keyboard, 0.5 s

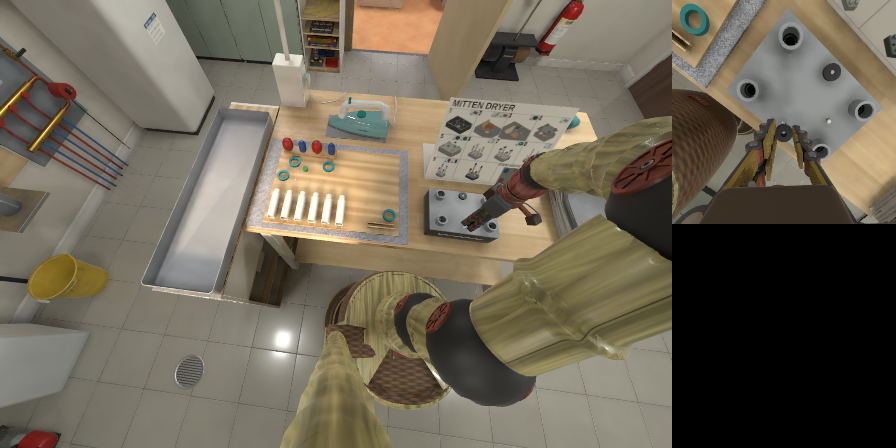R 456 684 294, 0 100 0, 81 0 58, 25. Base. Camera 797, 0 92 39, 100 0 0

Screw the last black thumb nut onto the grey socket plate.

> r1 q11 x24
